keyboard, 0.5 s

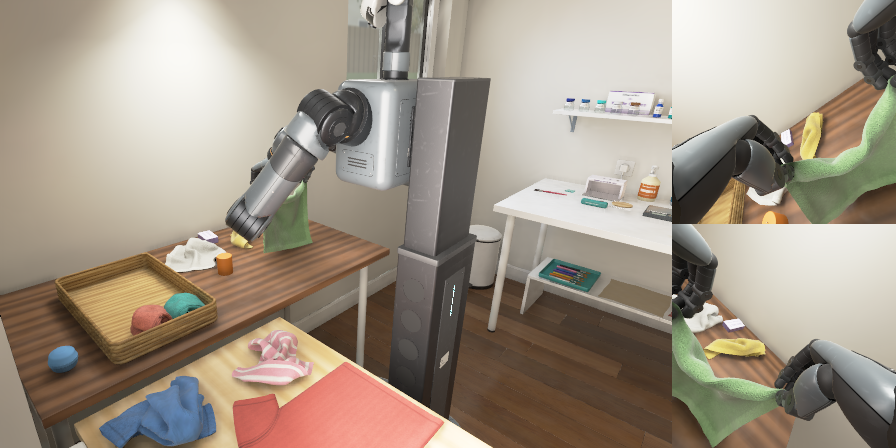R -110 397 1485, -5 100 3, -84 -6 55, 0, tips 15 42 121, 24 57 124, 6 59 124, -13 53 121. L -220 402 1332, -5 100 4, 79 7 -61, 1, tips 18 -41 122, 25 -59 125, 6 -58 124, -13 -53 121. Base. Camera 1378, 1 36 93, 100 -2 0

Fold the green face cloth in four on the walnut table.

R> d1 r36 i1 e7 j1 x1 L> a26 r40 w7 i1 e4 j1 x1
